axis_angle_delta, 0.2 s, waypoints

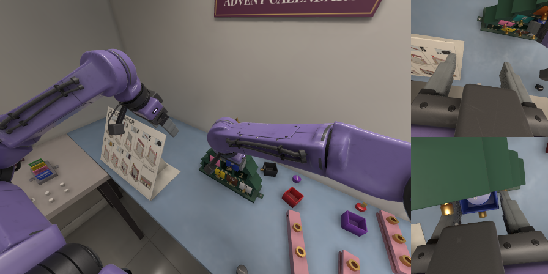R 524 81 1042, 43 -11 -89, -25 -97 0, 64. L 439 298 1200, 45 -12 -88, -25 -97 0, 72. Base. Camera 130 33 1468, 72 30 -62, 38 -93 0

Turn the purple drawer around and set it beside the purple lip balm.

right position: -0.8 0.2 -0.3; rotation: -0.26 -0.82 0.52 0.7
left position: 0.0 -0.1 0.0; rotation: 0.13 -0.91 0.38 0.2
base: 0.0 0.0 0.0
